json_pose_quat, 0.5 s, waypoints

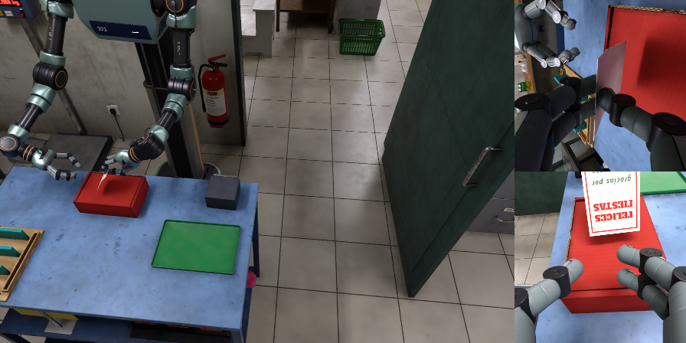R 531 -122 149, -8 88 -47, 100 9 -1, 29, tips 0 -24 145, 12 23 147, -12 22 146. L 533 35 186, 14 -81 -57, -9 56 -82, 0, tips 0 5 143, 12 -6 146, -12 -6 146. Base. Camera 1300 788 1248, -63 -15 -77, -21 98 -2
{"right": {"position": [0.531, -0.122, 0.149], "rotation": [0.381, -0.580, -0.631, -0.346], "gripper": 0.029, "thumb": [0.000, -0.024, 0.145], "index": [0.012, 0.023, 0.147], "middle": [-0.012, 0.022, 0.146]}, "left": {"position": [0.533, 0.035, 0.186], "rotation": [0.042, -0.073, 0.882, -0.464], "gripper": 0.000, "thumb": [0.000, 0.005, 0.143], "index": [0.012, -0.006, 0.146], "middle": [-0.012, -0.006, 0.146]}, "base": [0.000, 0.000, 0.000]}

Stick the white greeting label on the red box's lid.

{"right": {"position": [0.530, -0.122, 0.149], "gripper": 0.030, "middle": [-0.012, 0.023, 0.147]}, "left": {"position": [0.542, 0.008, 0.185], "rotation": [0.020, -0.040, 0.887, -0.460], "thumb": [0.000, -0.013, 0.133], "index": [0.012, 0.016, 0.133], "middle": [-0.012, 0.016, 0.133]}}
